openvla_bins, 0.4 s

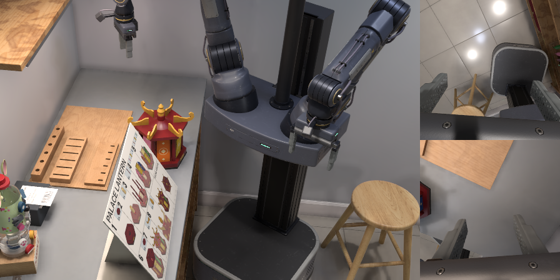R -310 -332 2027, -5 79 62, -44 -57 70, 60. L 285 47 1552, -5 78 62, -82 -39 43, 110. Base. Camera 1292, 5 -78 -62

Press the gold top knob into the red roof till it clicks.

115 120 151 128 128 128 140 128 127 128 128 128 128 255 128 128 128
